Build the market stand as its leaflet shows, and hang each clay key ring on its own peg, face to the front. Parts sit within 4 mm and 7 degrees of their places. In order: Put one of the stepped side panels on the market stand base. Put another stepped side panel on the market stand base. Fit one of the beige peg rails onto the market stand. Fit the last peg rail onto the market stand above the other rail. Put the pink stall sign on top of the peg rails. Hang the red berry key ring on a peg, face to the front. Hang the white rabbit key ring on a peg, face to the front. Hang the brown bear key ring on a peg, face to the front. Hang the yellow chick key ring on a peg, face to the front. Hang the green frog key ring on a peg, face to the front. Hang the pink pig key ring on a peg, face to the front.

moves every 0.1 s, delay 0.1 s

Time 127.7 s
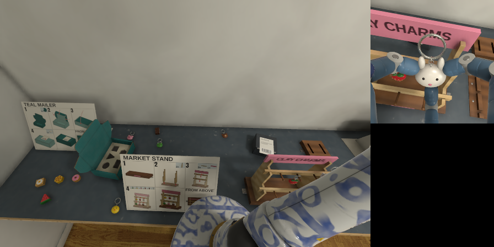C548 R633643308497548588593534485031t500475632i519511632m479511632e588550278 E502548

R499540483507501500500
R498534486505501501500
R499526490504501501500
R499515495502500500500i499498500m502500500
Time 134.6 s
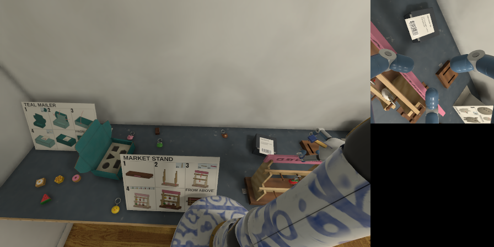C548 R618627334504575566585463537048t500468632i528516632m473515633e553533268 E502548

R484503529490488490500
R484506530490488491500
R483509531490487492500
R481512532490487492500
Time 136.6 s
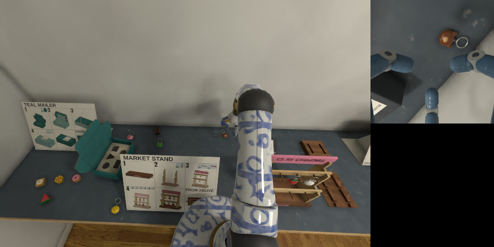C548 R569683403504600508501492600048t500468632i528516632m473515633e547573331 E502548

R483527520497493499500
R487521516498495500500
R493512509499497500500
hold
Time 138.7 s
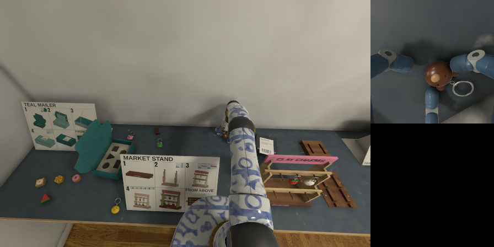C548 R567711409501600493483507598048t500468632i528516632m473515633e550611342 E502548

Ri496498500
Rt500504500i500501500m499501500
Rt500505501m499501501
hold
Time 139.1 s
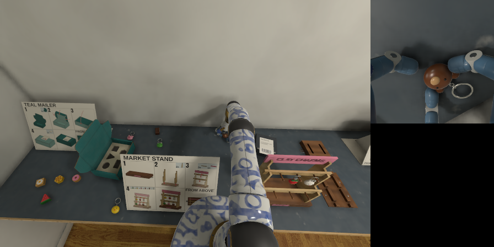C548 R567712409501600492483508598040t500474632i526514632m475514632e551614342 E502548

Rt500503500
Rt500503500
hold
Rt500502500
Rt500502500
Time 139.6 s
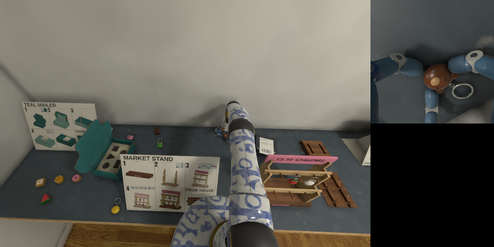C548 R567712409501600493483507598037t500479633i526515632m475514631e550614342 E502548

Rt500502500
Rt500502500
Rt500502500
hold
Rt500502500
hold
Rt500502500
hold
Rt500502500
Rt500498499i499500500m501500500
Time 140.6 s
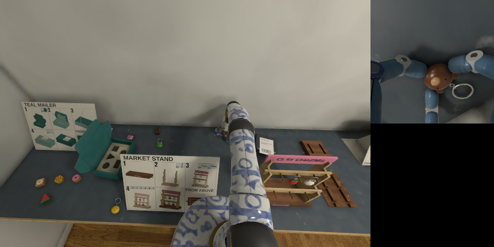C548 R567712409501600493483508598034t500484633i526515632m475514631e550614342 E502548

Rt500499499i497499500m503499500
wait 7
R500501499
hold
hold
hold
hold
hold
hold
R500500500
hold
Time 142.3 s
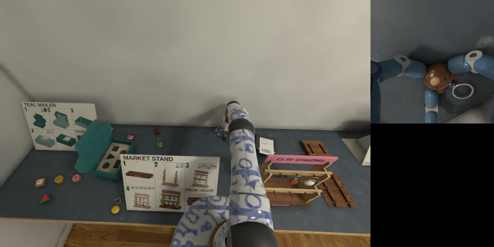C548 R567712409501600492483508598034t500483632i526514632m476513632e550614342 E502548

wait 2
Ri497499499
Rm502500499
Rt500495501i499500500m500501500
Rt500489500i501501500m498502500
Rt500486501i502502501m497503501
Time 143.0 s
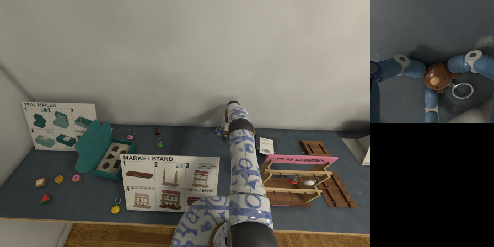C548 R567712409501600492483508598036t500481632i526514632m475513632e550614342 E502548

Rt500490500
Rm498502501
Ri501502501m498502501
Rm497502501
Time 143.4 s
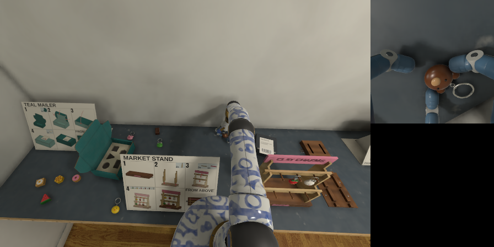C548 R567712409501600492482508598046t500469632i527515632m474515632e550614342 E502548

hold
Ri502502500
R500500500i502502501m498501502
R500499500
R500499500500501500500
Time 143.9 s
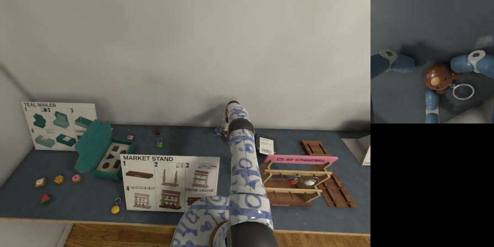C548 R567711409501600492482508598048t500468632i528517633m472516632e550614342 E502548

R501501501500504500500i499499500
R502502501500505499500
hold
R500502500500501500500
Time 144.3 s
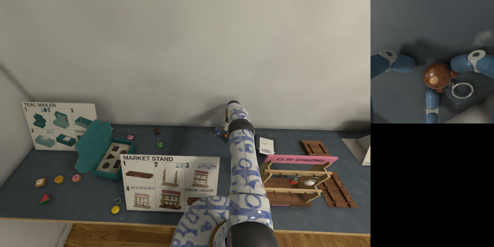C548 R567711410501600493487508599048t500468632i528516633m472516633e550614342 E502548

hold
Ri499500500
Rt500503500i497498499m503498500
R501502499499503500500t500504500i495498500m504497500
R501501498499505500500i496498500
Rt500503500i500501500m499500500
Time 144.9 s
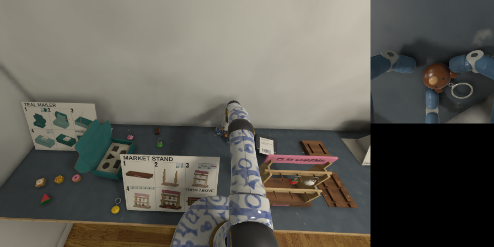C548 R567712410501600492490508599044t500471632i526515633m474515632e550615342 E502548

Rt500506500
hold
R500501500m500501500
Rt500502500
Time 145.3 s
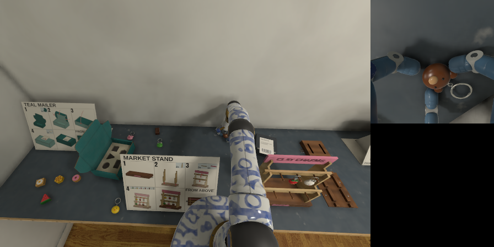C548 R568712409501600492492508599041t500475632i526515632m473514632e551614342 E502548

Rt500502500
hold
R500501500500501500500
Rt500501500
Rt500501500
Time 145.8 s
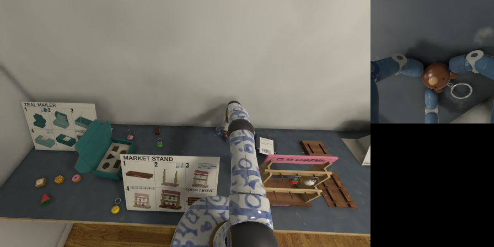C548 R568712409501600492493508599039t500479632i527515632m473515632e551615342 E502548

Rt500498500
Rt500498499i497499499m503499499
hold
Rt500500499
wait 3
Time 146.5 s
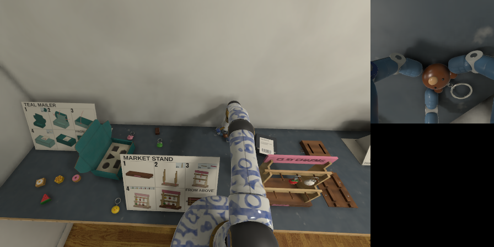C548 R568712409501600492493508599039t500478631i526514632m474514632e551615342 E502548

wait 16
Ri496498499m504499499
Rt500501500
hold
Rm504499499
hold
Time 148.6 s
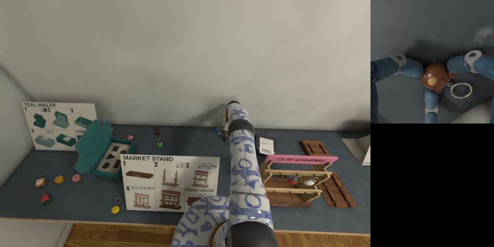C548 R568712409501600492493508599037t500479631i526513632m474514631e551615342 E502548

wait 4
Rt500497501i498500500m502500500
Rt500492501i500502501m500501501
Rt500490501i502503501m498502501
hold
Rt500496500m498502501
Ri501502501m499502501
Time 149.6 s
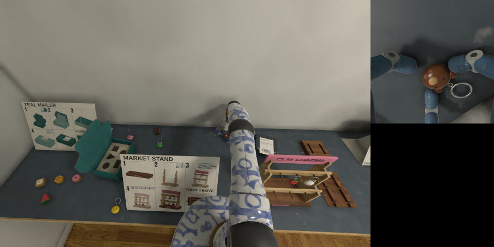C548 R568712409501600492493508599045t500470632i527515632m473515632e551615342 E502548

Ri501502501m499502501
R500500500i502502501
R500499500m499503501
R500499500
R500499498m499502501
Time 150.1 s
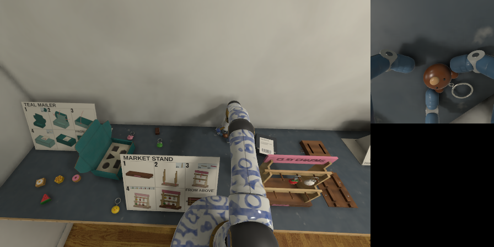C548 R568712409501600492493508599048t500469632i528516633m473516632e551614342 E502548

R500499496
Ri500500501m499500501
Ri499499499m499499500
Ri499499499m500498499
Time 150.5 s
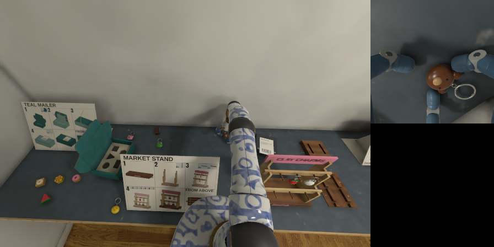C548 R568711408501600492493508599050t500469632i529517633m472518633e550612342 E502548

hold
Rt500503500i497498500m504497499
R500501500t500504500i496497500m505497500
R501502500
Ri496498500m504498500
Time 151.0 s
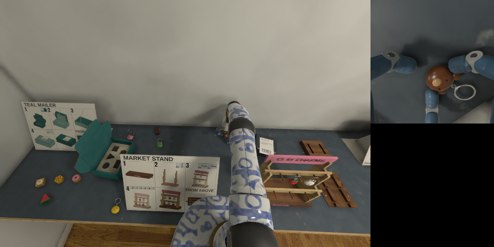C548 R568712408501600492493508599042t500471632i526514632m475514632e550612342 E502548

Rt500505500i500501500m499501500
Rt500506500
Rt500504500m499501500
Rt500503500
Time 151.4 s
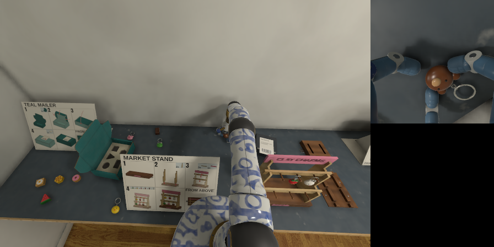C548 R568712408501600492493508599038t500477632i526514632m475514632e551613342 E502548

Rt500502500
hold
Rt500502500
hold
Rt500502500
hold
Rt500502500
hold
hold
Rt500502500
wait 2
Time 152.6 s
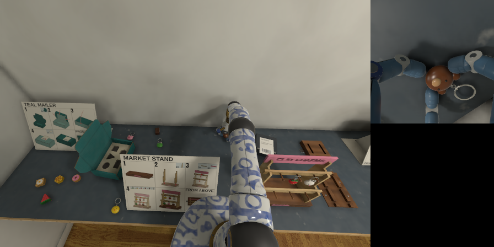C548 R568712408501600492493508599035t500482632i526514632m475514632e551613342 E502548

Rt500501500
Rt500502500
hold
hold
Rt500501500
Rt500502500
hold
hold
Rt500498500i499500500m501500500
Rt500499499i496498499m503498499
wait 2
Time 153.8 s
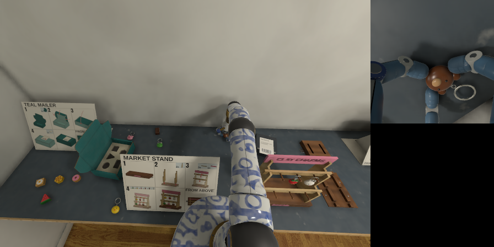C548 R568712408501600492493508599032t500486632i525514632m475514632e551613342 E502548

hold
Rt500501499i496499498m504499498
Ri496498498
Rm505499498
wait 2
R501488497
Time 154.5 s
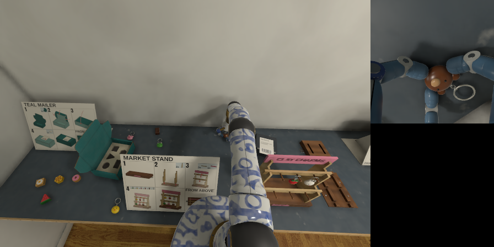C548 R568712408501600492493508599030t500486631i525513632m476513631e551613342 E502548

R503476494501500500500
R507466488502500500500m504498499
R510460483503500500500
R512456479504500501500i495500499
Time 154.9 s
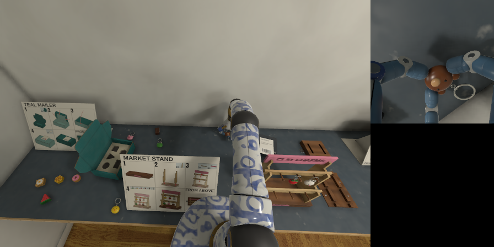C548 R570703406501600494493506600030t500486631i525513632m476513631e551600341 E502548

R514456476504500501500
R516456475504500500500
R516456475504500500500i496499498
R516457475504500500500
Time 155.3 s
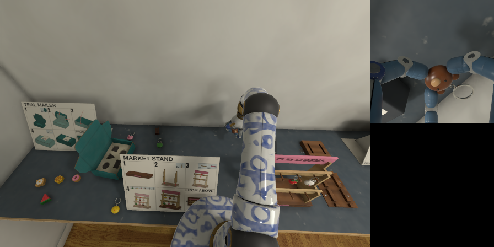C548 R575684396500600502493498600030t500486631i524513632m476512632e553575331 E502548

R517459475504500500500i496498498m504499498
R518459473505501500500
R519460472505501500500
R520461472505500500500
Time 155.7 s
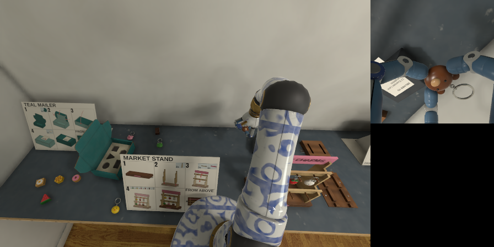C548 R583665385500599510494490599030t500486631i524513632m476512632e555556317 E502548

R521463471505500500500
R522464470506500501500
R523466469506500501500m504500499
R525468468506500500500
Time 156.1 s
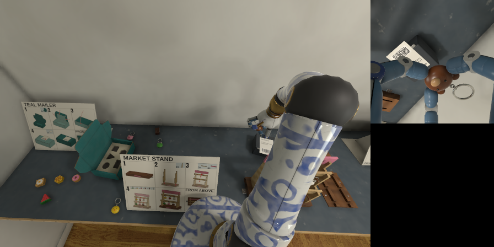C548 R592648372500598520494480598030t500486631i524513632m476512632e557544300 E502548

R525470467507500500500
R526473465508501501500
R527476464508501501500m504499498
R529479463509500500500
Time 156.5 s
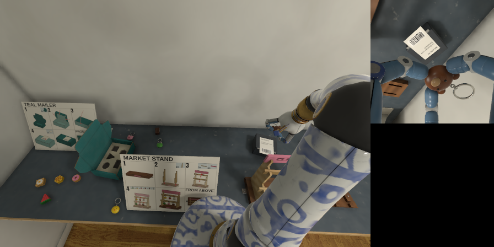C548 R603635357500595531495469595030t500486631i524513632m476513632e556536283 E502548

R529483463509500500500
R530488461510501501500
R531493460511501501500
R532498460511500500500
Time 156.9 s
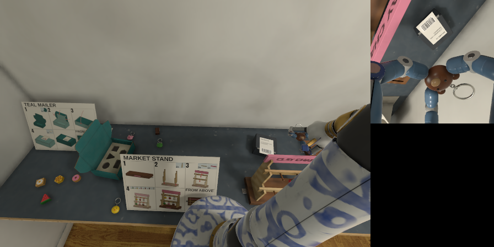C548 R616627341500589545496455589030t500486631i525513632m476513632e555534272 E502548

R531504460511500500500
R530511461512501500500
R529516461513501500500
R527522462514500500500
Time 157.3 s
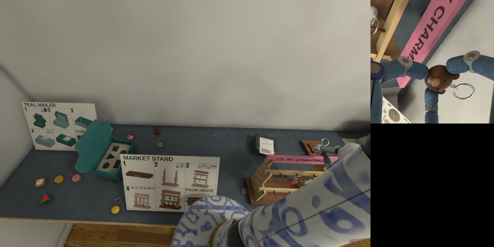C548 R628628325500581558496442581030t500486631i525513632m476513631e562535269 E502548

R524528463514500500500
R520533466514501500500
R515537468514501500500
R509542471515501500500
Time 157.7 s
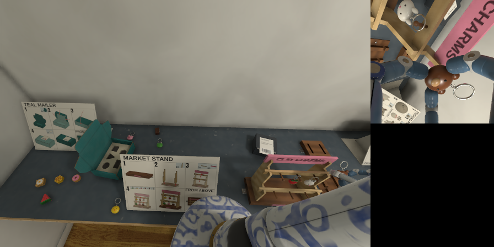C548 R640640307500565576497424565030t500486631i525513632m476513631e581543265 E502548

R504544474515501500500
R497546479515501500500i495500498
R489546483515501501500
R483543487515501501500
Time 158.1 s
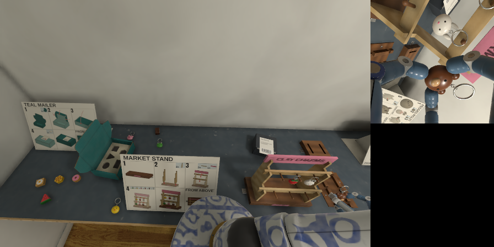C548 R642659296501546589498411546030t500486631i524513632m476513631e602560255 E502548

R480540490513501500500
R479534494511501500500e509541444
R482525496508501500500e493535423
R491511496504500500500e491520452
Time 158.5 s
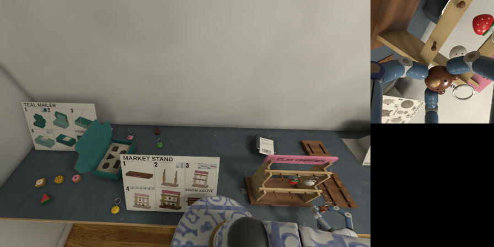C548 R633677291501526596499404526030t500486631i524513632m476513631e612581237 E502548

Re496506485
R500501501499500500500
hold
R500499499
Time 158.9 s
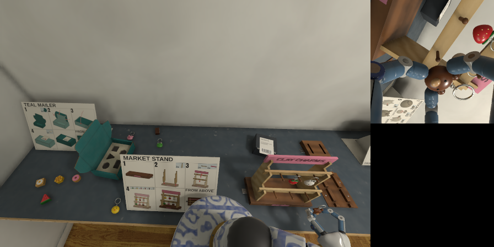C548 R631680291502522597499403522030t500486631i524513632m476513631e610587225 E502548

Ri496499498
hold
B497500499
B489502497
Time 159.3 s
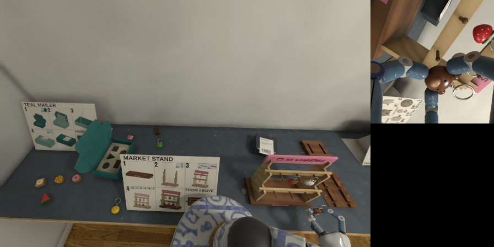C548 R631680291502523597499403523030t500486631i524513632m476513631e610587225 E502548

B484503495
B487502496
hold
hold
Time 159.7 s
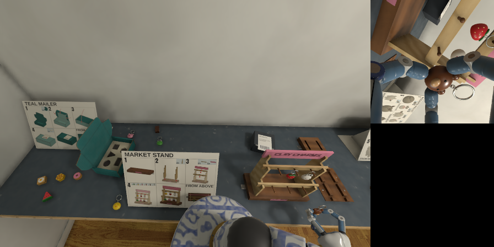C548 R631680291502523597499403523030t500486631i524513632m476513631e610587226 E502548

hold
hold
hold
hold
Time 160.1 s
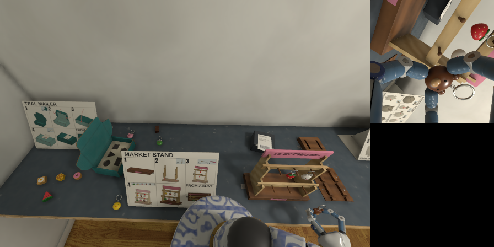C548 R631680291502523597499403523030t500486631i524513632m476513631e610587225 E502548

R500508509500500499500e499510490
R501517518e499522482
R502521522499500498500i496498499e499528481
R501520524499500498500e498531481
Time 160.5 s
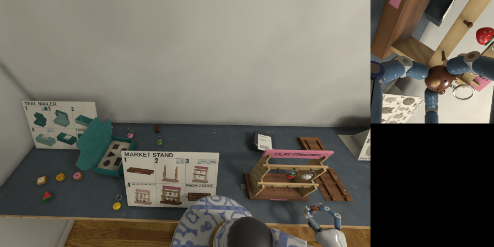C548 R631684295502522597498403523030t500486631i524513631m476513631e610592221 E502548

R501515522499500498500e499525488
R501510519e500518494
R501506517e501512498
R500503514t500501500e501507500
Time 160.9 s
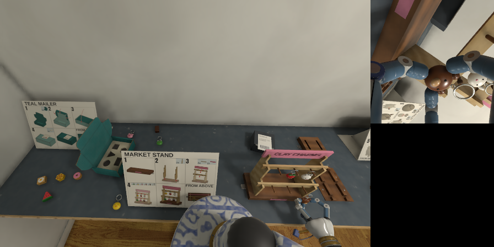C548 R632691305502523597496403523030t500486631i524513632m476513631e610603216 E502548

R500502511e501507500
R500502509i495499498e501507500
R500504505e501507500
R500505502
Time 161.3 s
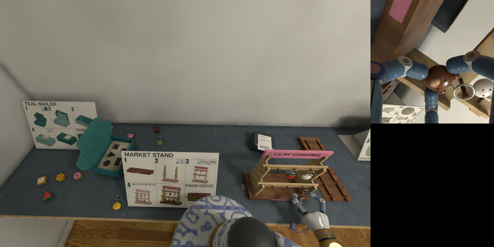C548 R632693310502523597496403523030t500486632i524513632m476513631e610606216 E502548

hold
Rm504499499
R500500500
hold
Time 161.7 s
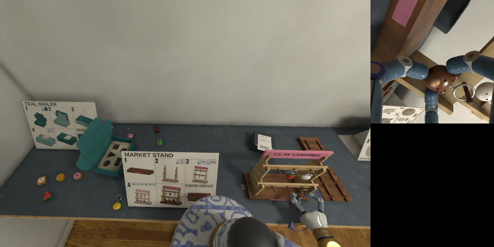C548 R632694311503524597496403524030t500486632i524513632m476513631e610608216 E502548

Ri496499498
R500502501t500499500i497500499m502500499
R500503502i498501499
R500502501m501501500
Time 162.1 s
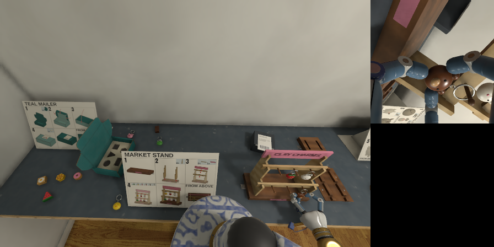C548 R632695311503524597496403524031t500485632i524513632m475513632e611608216 E502548

Ri499501500
hold
Ri499500500m501500500
Ri499500500
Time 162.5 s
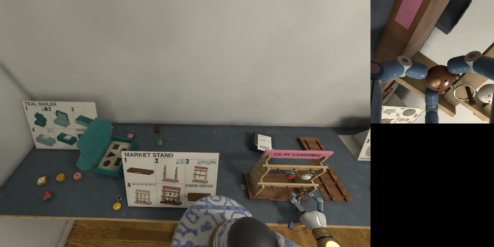C548 R632696311503524597496403524032t500485632i525514632m475514632e611609216 E502548

Rt500499501i500501500
R500500501m501501500e497505495
hold
Ri499500500
R500500500
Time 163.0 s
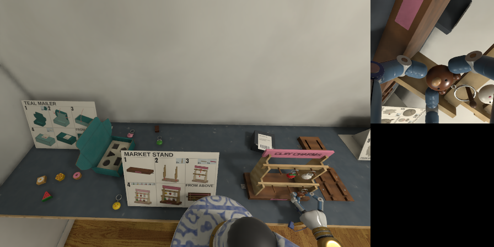C548 R632694311503523597496403524034t500484632i526515632m475514632e610609215 E502548

R500500500
hold
R500501500e499503498
Re498505496
